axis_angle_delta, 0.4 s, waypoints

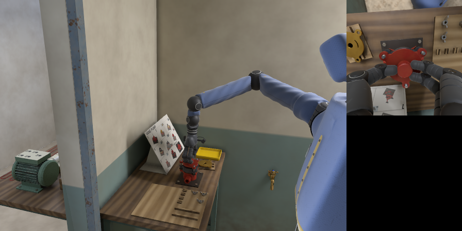R 739 -388 121, 0 5 -100, 5 100 5, 26, tips 0 -25 158, 15 23 160, -15 23 160. Base. Camera 295 1045 882, 35 -89 -30, -93 -37 1

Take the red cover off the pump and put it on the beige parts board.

position: 0.1 0.3 3.5; gripper: 1.1; thumb: 0.0 1.0 -0.5; index: 0.0 -1.0 -0.5; middle: 0.0 -1.0 -0.5
base: 0.0 0.0 0.0
